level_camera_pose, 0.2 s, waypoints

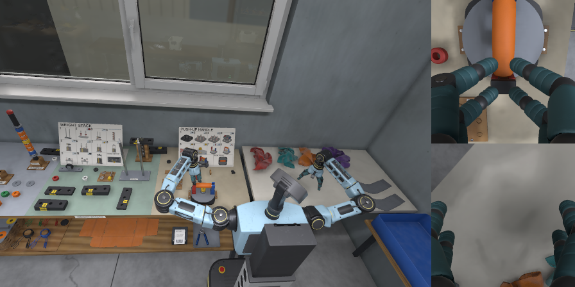R 708 1029 939, 0 100 -1, -81 1 59, 112, tips 19 -66 131, 19 66 131, -19 66 131, -19 -66 131. L -4 1081 938, 24 97 1, 6 0 -100, 11, tips 18 14 131, 19 -13 130, -19 -13 130, -19 14 131. Base. Camera 1236, 7 64 77, 99 -10 0
R677757485500600499419501559112t500500500i500500500m500500500r500500500 L499770485524597501506500400011t500500500i500500500m500500500r500500500 B500500500

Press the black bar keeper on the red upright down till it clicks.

L499771485524597501506500400000t500490496i500514494m500514494r500485494
